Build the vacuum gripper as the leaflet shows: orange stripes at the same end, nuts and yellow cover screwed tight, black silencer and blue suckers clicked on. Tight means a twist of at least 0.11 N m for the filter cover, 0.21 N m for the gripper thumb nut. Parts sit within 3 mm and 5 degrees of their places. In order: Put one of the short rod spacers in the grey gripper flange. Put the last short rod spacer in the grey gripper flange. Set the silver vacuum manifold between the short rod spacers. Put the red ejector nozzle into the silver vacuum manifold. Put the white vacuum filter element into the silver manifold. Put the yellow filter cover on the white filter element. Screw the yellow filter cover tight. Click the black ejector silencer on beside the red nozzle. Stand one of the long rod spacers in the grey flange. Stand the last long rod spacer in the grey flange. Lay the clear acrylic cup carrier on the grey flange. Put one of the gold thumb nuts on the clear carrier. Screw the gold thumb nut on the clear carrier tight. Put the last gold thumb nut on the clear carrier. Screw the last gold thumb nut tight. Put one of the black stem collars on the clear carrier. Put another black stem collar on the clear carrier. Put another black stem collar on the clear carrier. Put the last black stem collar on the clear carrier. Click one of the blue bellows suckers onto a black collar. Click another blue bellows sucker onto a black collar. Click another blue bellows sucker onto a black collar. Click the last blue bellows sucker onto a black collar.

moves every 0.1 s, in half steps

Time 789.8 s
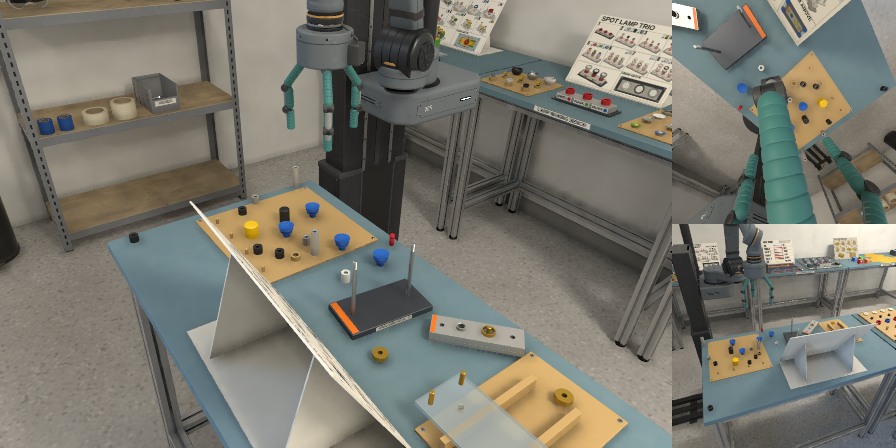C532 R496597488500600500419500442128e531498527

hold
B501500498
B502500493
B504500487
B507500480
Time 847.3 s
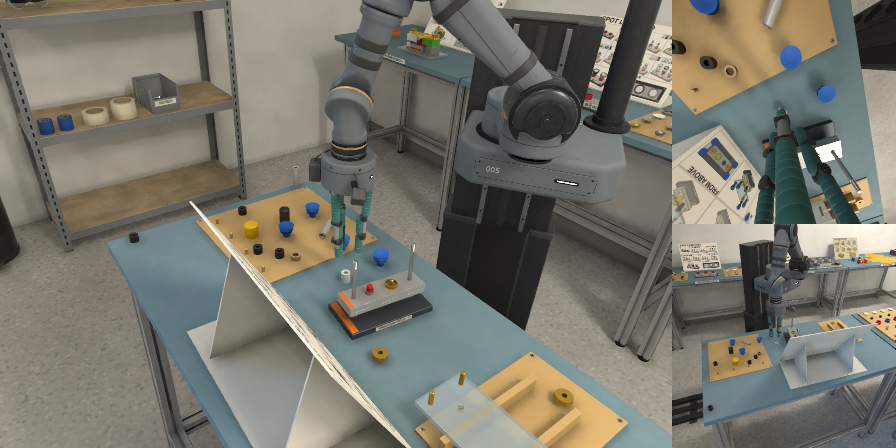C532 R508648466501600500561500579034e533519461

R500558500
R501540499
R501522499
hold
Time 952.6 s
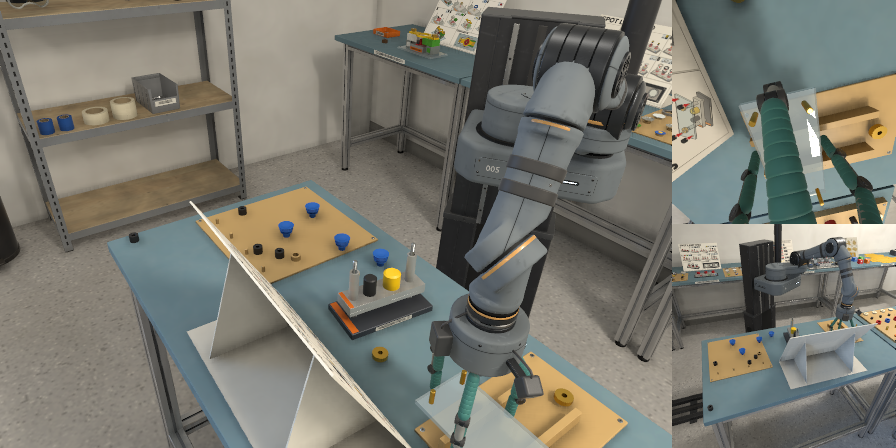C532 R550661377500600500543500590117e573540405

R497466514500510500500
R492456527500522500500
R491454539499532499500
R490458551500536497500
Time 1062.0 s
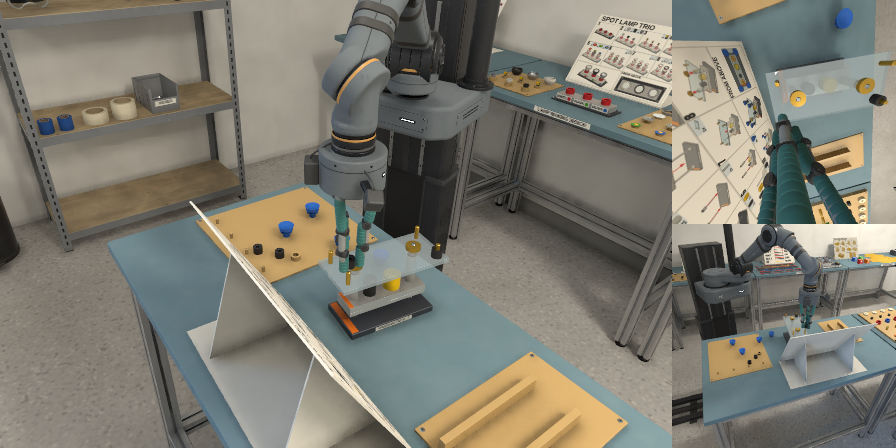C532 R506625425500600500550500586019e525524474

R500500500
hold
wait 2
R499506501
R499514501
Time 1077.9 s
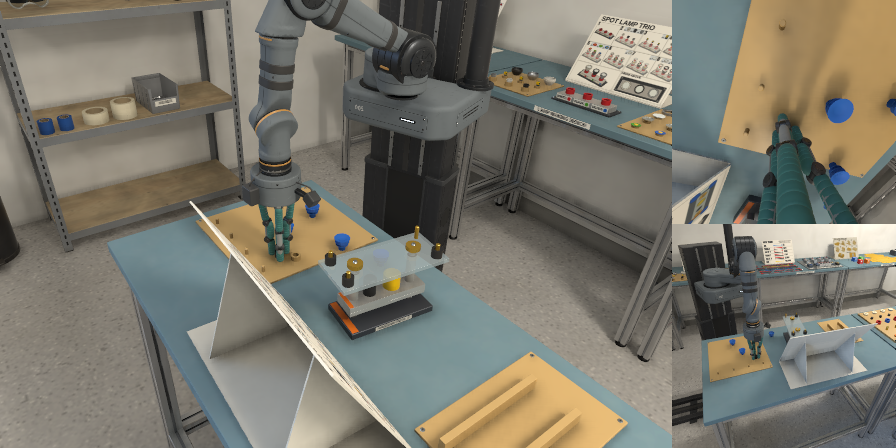C532 R472664484500600501483499599020e486533492

hold
hold
hold
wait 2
R501490501
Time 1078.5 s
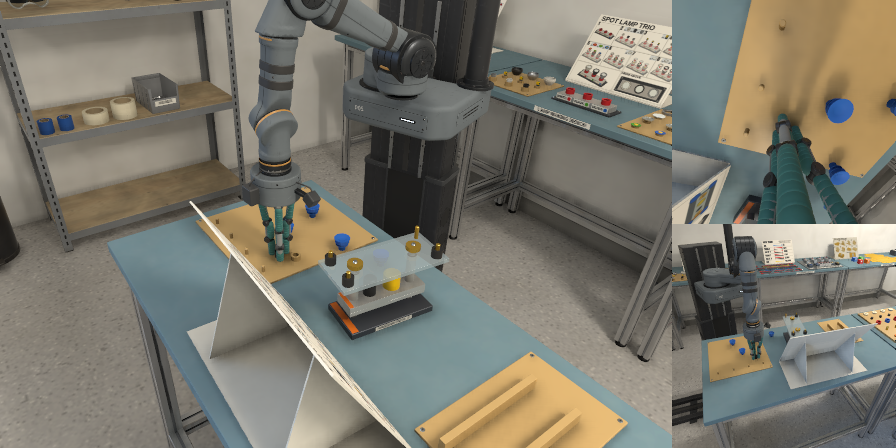C532 R472664484500600501483499599019e486533492

R504478499
R516464496500498500500
R530456491
R547452483500496500500
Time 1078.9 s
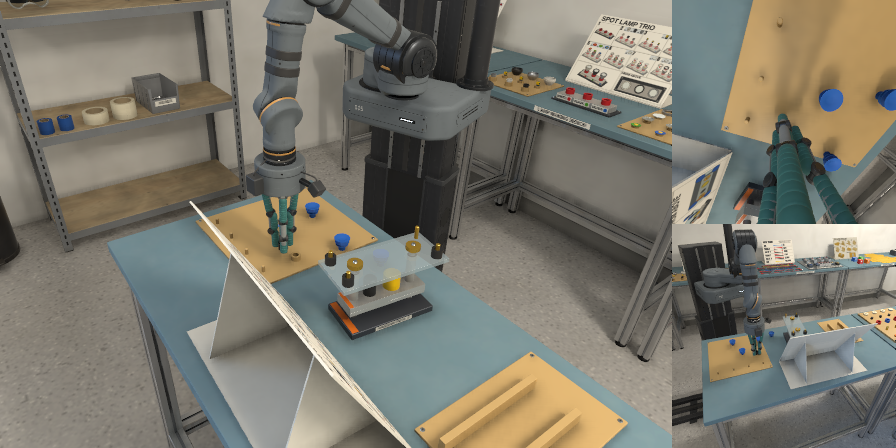C532 R474658484500600500482500598019e491526493

R564452477500494500500
R577452473500494500500
R587450472500494497500
R591448471500494497500
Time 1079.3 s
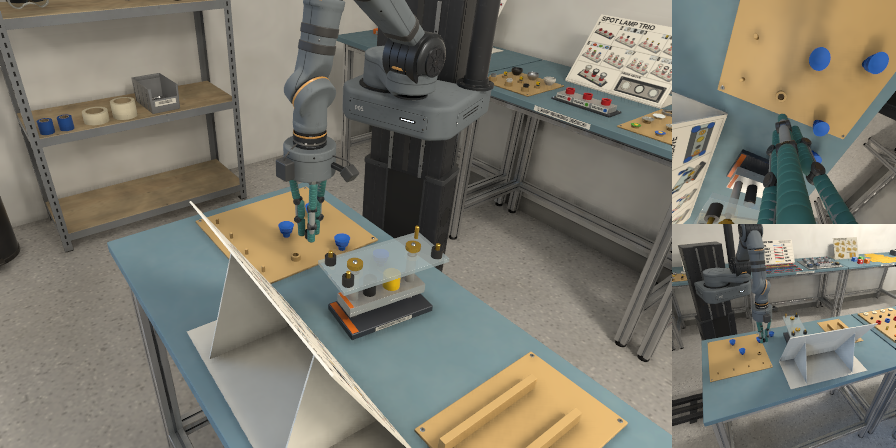C532 R489647479499600500478500598019e508517493

R593448469501494499500
R591450468501494499500
R591450468499494499500
R590450469499492499500
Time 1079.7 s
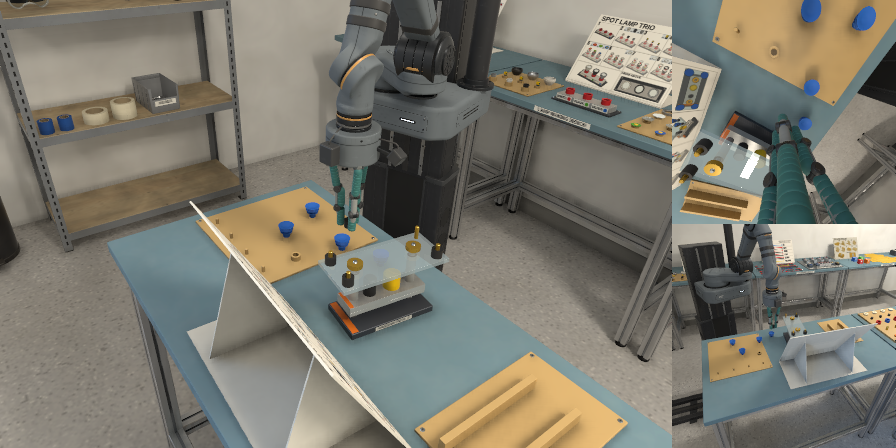C532 R509635472499600500474500597019e528509495

R590450469501492499500
R588450471501494499500
R584456472500494497500
R570468475
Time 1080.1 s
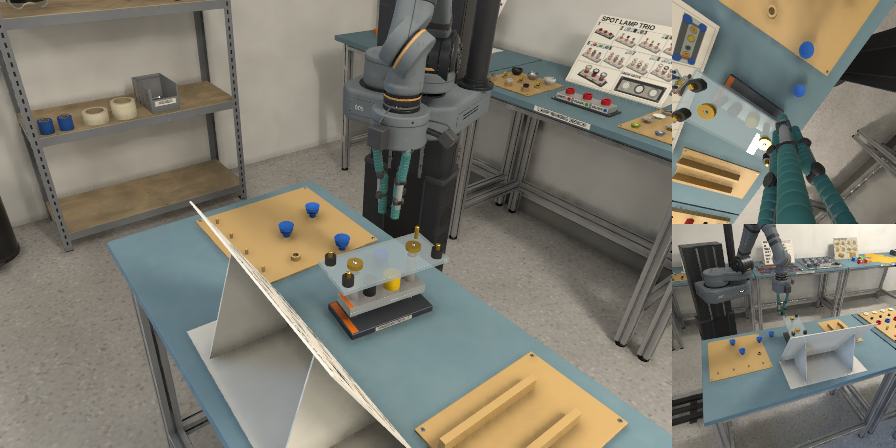C532 R531623464499600500468500595019e543504501

R556482480501496499500
R541500485
R527516488499498499500
R514522495
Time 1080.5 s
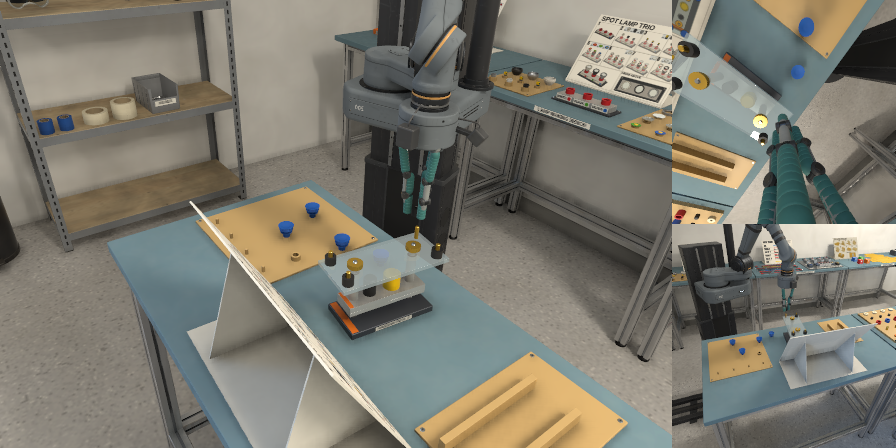C532 R540622461500600501466499594019e549505499

R504520499
R499512501
hold
hold
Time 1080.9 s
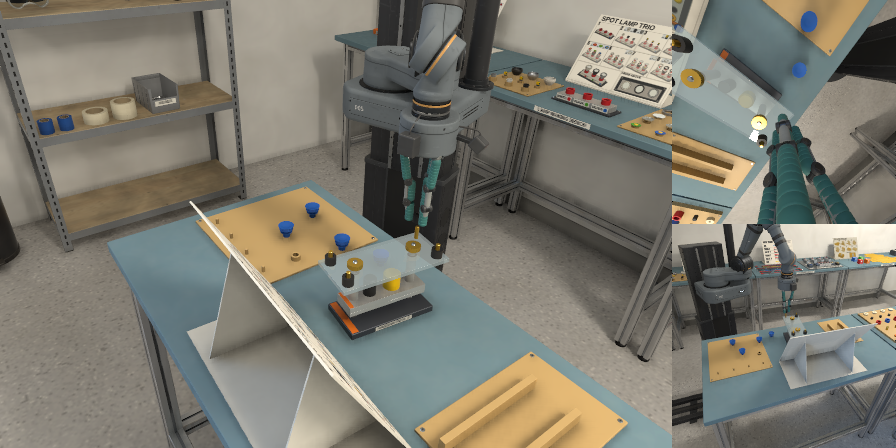C532 R541625461500600500466500594019e549506498

R500500500
hold
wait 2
R500508497
R500514497
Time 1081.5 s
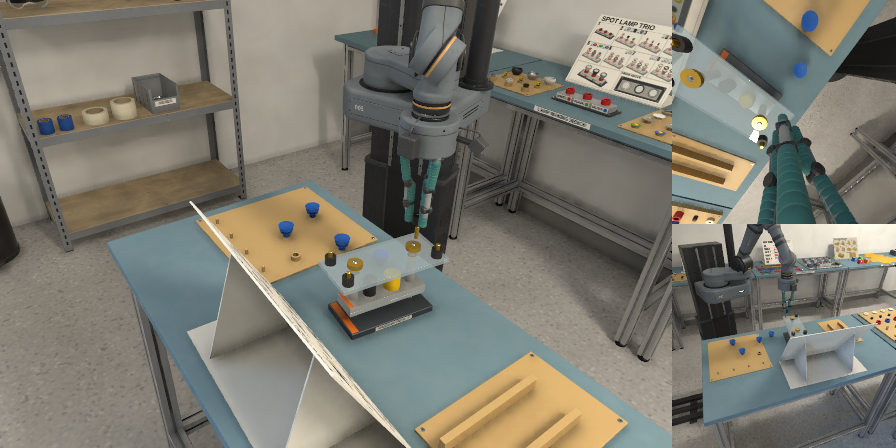C532 R541626461500600500466500594019e549506497

R500518500
R500518500
R500520500
R500524500
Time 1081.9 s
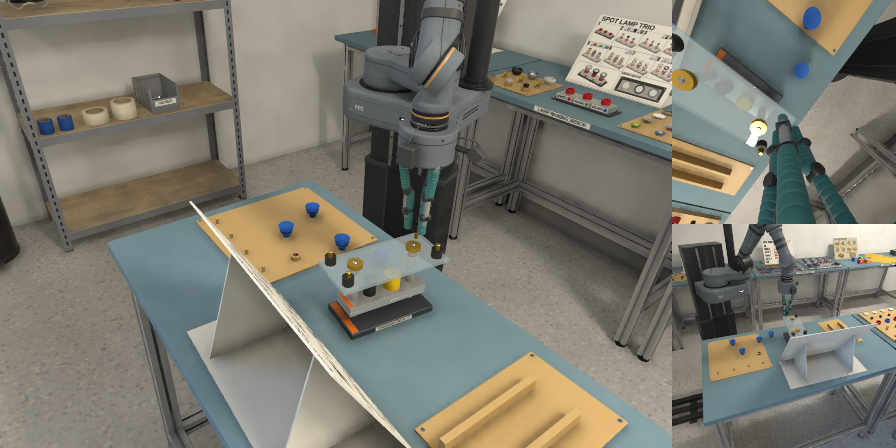C532 R541631461500600500466500594019e548508494

R500526500
R500524500
R500514500
hold
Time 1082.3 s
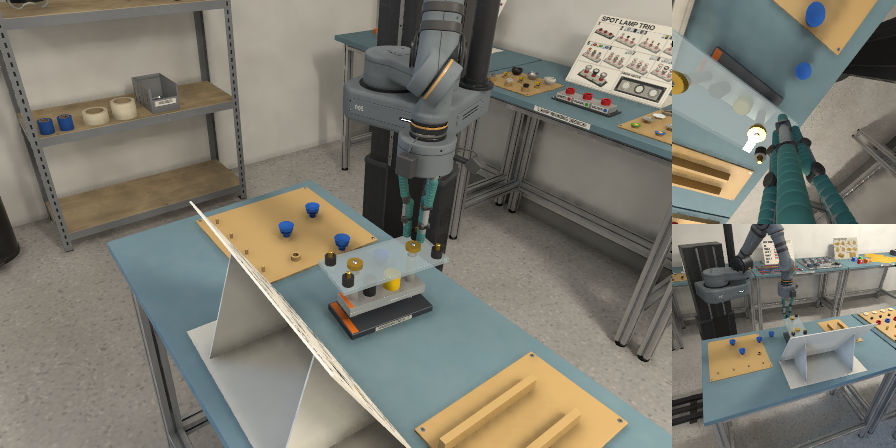C532 R541635461500600500466500594019e548511491

hold
R500500500500500500512
hold
hold
hold
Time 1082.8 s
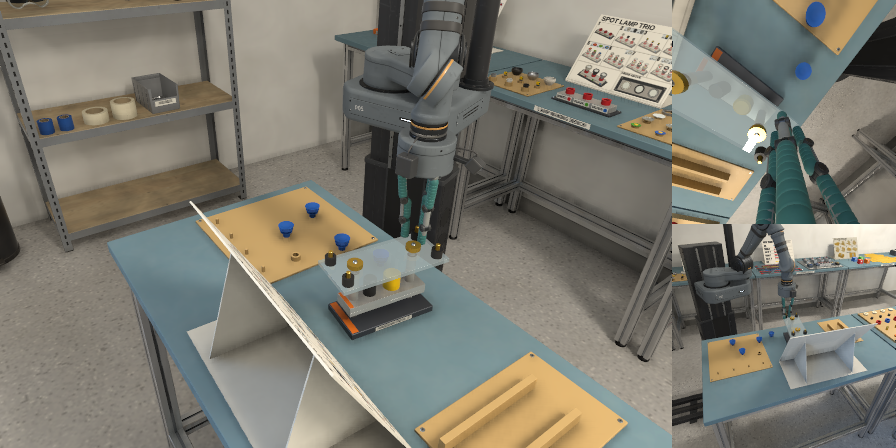C532 R541635461500600500466500594027e548511491

hold
R500492500
R500478500
R500458500
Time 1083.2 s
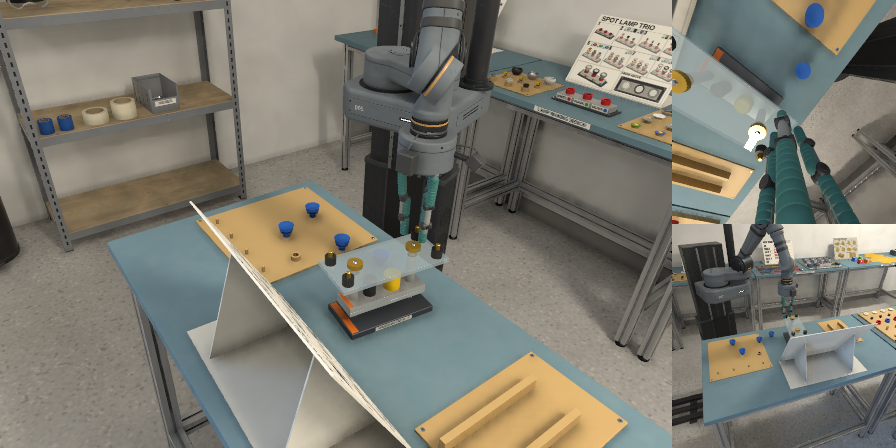C532 R541632460500600500466500594031e548509493

R500442500500500500519
R497438503
R494446506
R484468512
